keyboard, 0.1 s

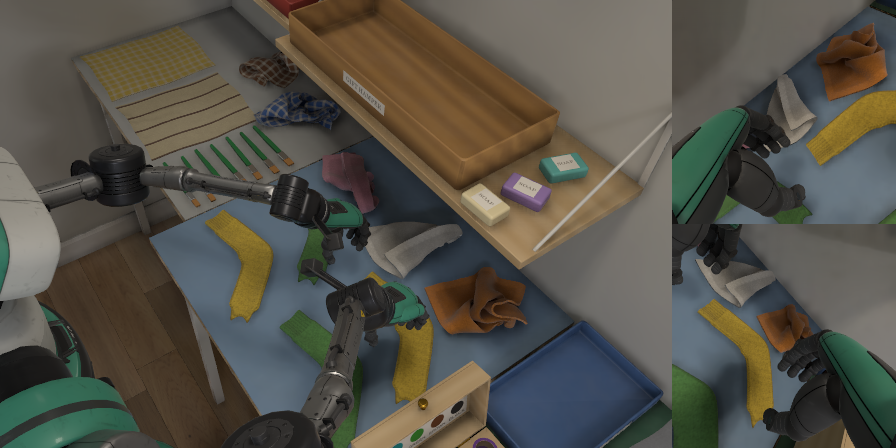R 92 918 587, 0 100 -1, 66 1 75, 47, tips 15 16 124, 21 77 125, 4 78 125, -12 79 122, -27 80 109. L 26 944 774, 0 100 0, -81 1 -59, 47, tips 15 -16 124, 21 -78 126, 4 -78 125, -12 -79 122, -28 -80 109. Base. Camera 1092, 1 75 67, 100 -1 0

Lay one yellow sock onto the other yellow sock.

R> x1 B 12 3 -0.4
